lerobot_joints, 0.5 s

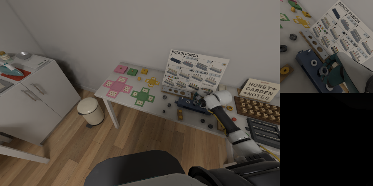R joints -3 45 94 35 -52 16, 447 -492 872, 3 -1 -100, 99 -17 3, 25, tips 15 27 124, 24 68 125, 6 66 125, -11 43 56, -22 42 50. Torso joints 419. Base. Camera 68 -19 1517, 63 -10 -77, -17 -99 0
{"j1.pos": -2.5, "j2.pos": 45.3, "j3.pos": 93.7, "j4.pos": 35.3, "j5.pos": -52.1, "j6.pos": 15.6, "grip.pos": 26, "thumb_x.pos": 15.3, "thumb_y.pos": 26.5, "thumb_z.pos": 123.9, "index_x.pos": 24.0, "index_y.pos": 67.8, "index_z.pos": 125.2, "middle_x.pos": 6.4, "middle_y.pos": 65.9, "middle_z.pos": 124.9, "ring_x.pos": -10.5, "ring_y.pos": 43.4, "ring_z.pos": 55.6, "little_x.pos": -22.1, "little_y.pos": 42.2, "little_z.pos": 50.5, "t1.pos": 418.8, "forward.pos": 0.0, "left.pos": 0.0, "turn_left.pos": 0.0}

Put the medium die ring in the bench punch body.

{"j1.pos": -2.1, "j2.pos": 43.8, "j3.pos": 92.2, "j4.pos": 34.7, "j5.pos": -51.4, "j6.pos": 14.2, "grip.pos": 11, "thumb_x.pos": 16.8, "thumb_y.pos": 40.0, "thumb_z.pos": 120.2, "index_x.pos": 22.9, "index_y.pos": 60.8, "index_z.pos": 123.5, "middle_x.pos": 6.2, "middle_y.pos": 61.3, "middle_z.pos": 123.4, "ring_x.pos": -10.7, "ring_y.pos": 43.7, "ring_z.pos": 55.4, "little_x.pos": -21.7, "little_y.pos": 42.2, "little_z.pos": 50.4, "t1.pos": 418.8, "forward.pos": 0.0, "left.pos": -0.2, "turn_left.pos": 0.0}
